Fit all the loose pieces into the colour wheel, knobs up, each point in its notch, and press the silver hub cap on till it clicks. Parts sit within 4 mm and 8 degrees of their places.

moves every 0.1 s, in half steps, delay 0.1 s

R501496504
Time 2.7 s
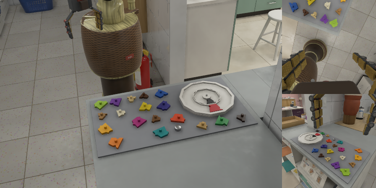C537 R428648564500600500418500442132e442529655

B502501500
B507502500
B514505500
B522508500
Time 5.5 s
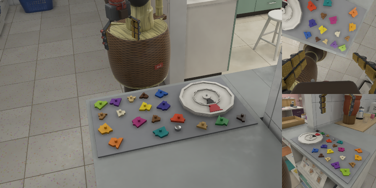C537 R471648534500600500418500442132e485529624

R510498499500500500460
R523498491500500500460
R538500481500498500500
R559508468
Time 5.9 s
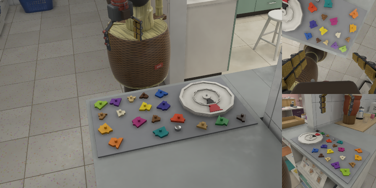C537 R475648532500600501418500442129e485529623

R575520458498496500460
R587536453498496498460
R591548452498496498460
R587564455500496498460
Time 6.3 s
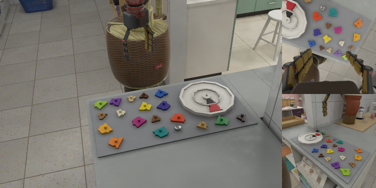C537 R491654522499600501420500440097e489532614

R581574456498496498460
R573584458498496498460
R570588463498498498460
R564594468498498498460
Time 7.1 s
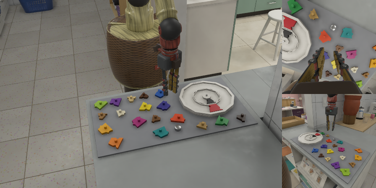C537 R520693504499600501422500437024e503552582

R540586481498498498500
R530566486
R519546492498498498500
R510524497
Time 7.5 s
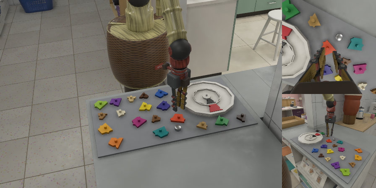C537 R528710500499600501423500436022e509564571

R504510499
hold
hold
hold
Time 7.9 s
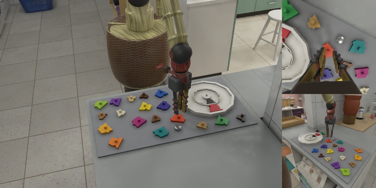C537 R529712499500600500423500436022e510567569

hold
R501496504
R501494506
hold
R501494504
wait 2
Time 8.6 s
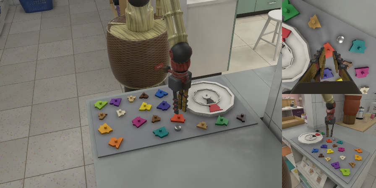C537 R529712500500600500423500436022e510567570

R501498504
R499502508
R499510510
R499516510
R499522508
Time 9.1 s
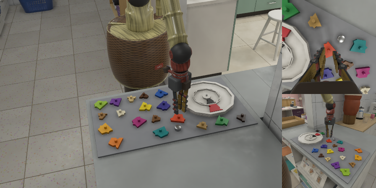C537 R529713501500600500423500436022e511567569

R499526506
R501526504
R500522502498500500484
R500512502
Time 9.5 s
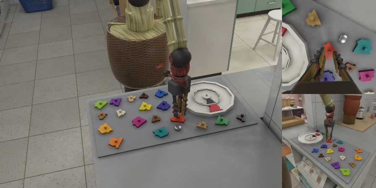C537 R529719501500600500423500436022e511570567

R499506504
hold
hold
hold
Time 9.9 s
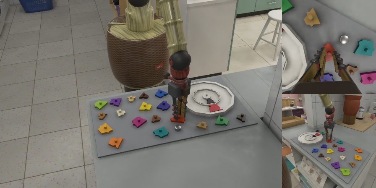C537 R529722501500600500423500436019e511572566

hold
hold
hold
R500486502
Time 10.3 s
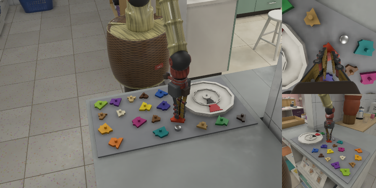C537 R529722501500600500423499436010e511572566

R502472504
R507446505500498500500
R513430508500492500500
R536438512500482500500
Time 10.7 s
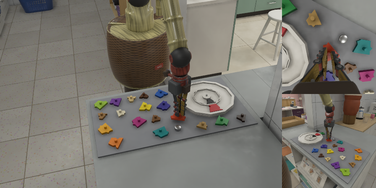C537 R530717502500600500424499435010e511568569

R559462521502470500500
R586482529502456500500
R607492535500446500500
R618496540500442500500
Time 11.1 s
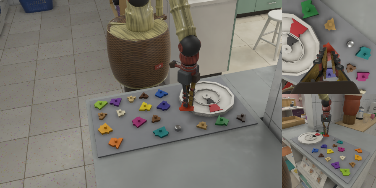C537 R541708505500600500439500421010e516564574

R618496542500440498500
R614494542500440498500
R608496541500444498500
R593498533500452498500
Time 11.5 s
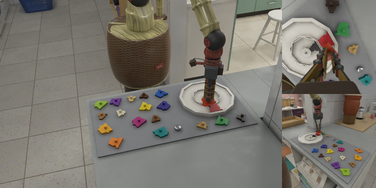C537 R566708513499600500479499402010e529565579

R572502525502462498500
R542506515502476498500
R517508508500488498500
R502510502
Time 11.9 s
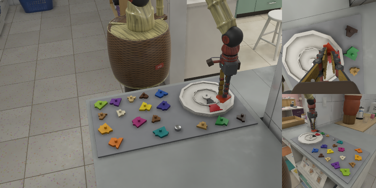C537 R583709519499600500507500400010e538568581

R496508501
R496506501
R498502500
hold
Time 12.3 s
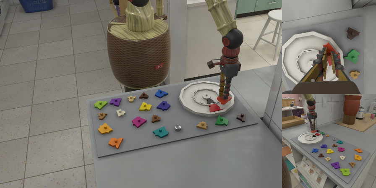C537 R583711519500600500509500400010e539569581

hold
hold
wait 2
R494496499
hold
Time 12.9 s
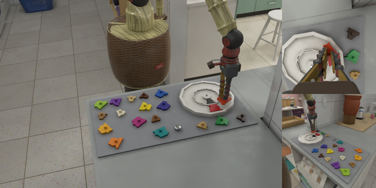C537 R584711519500600500509500400010e539569581

hold
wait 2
R496500499
R496502497
R496504499
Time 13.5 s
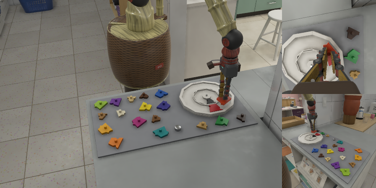C537 R583711519500600500509500400010e539569580

R496506501
R496508501
R498508500
R498506500
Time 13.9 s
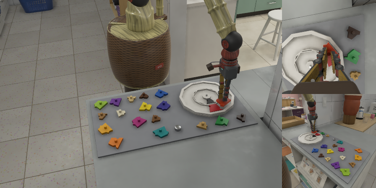C537 R583714518500600500509500400010e539571580

R498506502
R498506500
R498506500
R496506501
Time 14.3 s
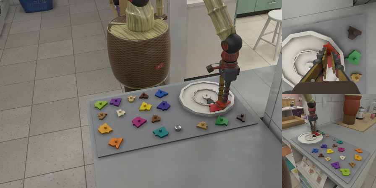C537 R583716518500600500509500400010e540572579

R496506501
R496506501
R498506502
R498504502
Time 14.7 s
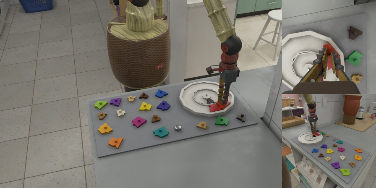C537 R583718518500600500509500400010e540573578

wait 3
R496496501500500500514
R496496501500500500512
hold
hold
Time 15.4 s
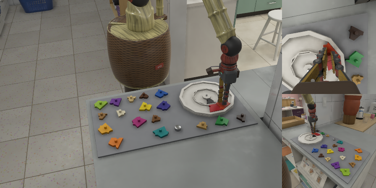C537 R583719518500600500509500400010e540574578

hold
hold
hold
hold
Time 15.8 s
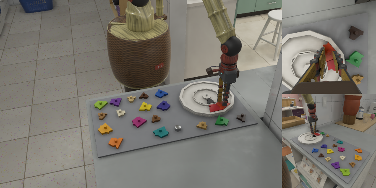C537 R583719518500600500509500400022e540574578

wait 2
R498490500
R496482501
R492466499
R483456496
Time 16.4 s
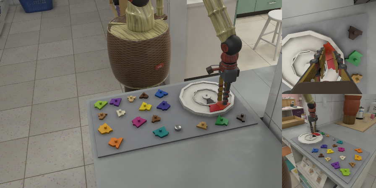C537 R582717518500600500509500400022e540573578

R464460486
R439476477502498500500
R411490465
R394494455500498500500
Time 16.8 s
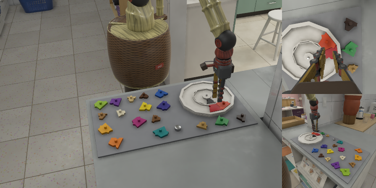C537 R573710515500600500510500400022e534568579

R381498454500496500500
R379496455
R379496455
R381496453498498502500
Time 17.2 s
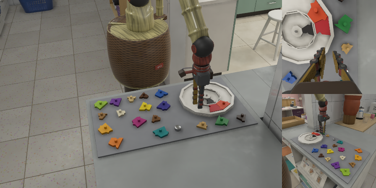C537 R549710504501600501512500401022e522567574

R381498454498496502500
R381498454
R379496455498498502500
R381496454498498502500
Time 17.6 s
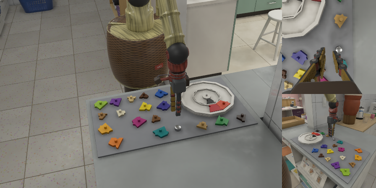C537 R523710494501600500514500401022e508568569

R381498454500496502500
R381496454
R383496454498498502500
R384496456498498502500
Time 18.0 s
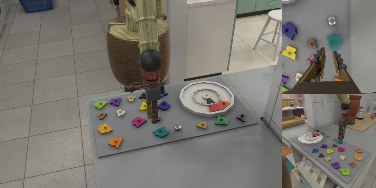C537 R498710484501600501516501401022e495571563

R384496456498498502500
R384496456498498500500
R392498459498498500500
R405502466498498502500
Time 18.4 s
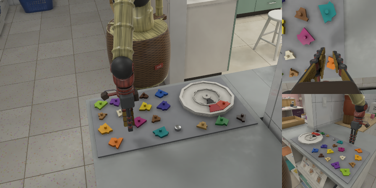C537 R473710474501600501517500402022e481577558

R430508475498498502500
R456514485
R481516494
R494514499
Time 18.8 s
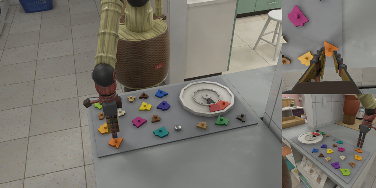C537 R459713468501600500519500402022e473584555

R500510502
R501504504
hold
hold
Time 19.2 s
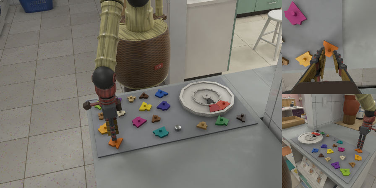C537 R459716468501600500519500402022e472586554

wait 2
R502496502
R504496503
R505496505
hold
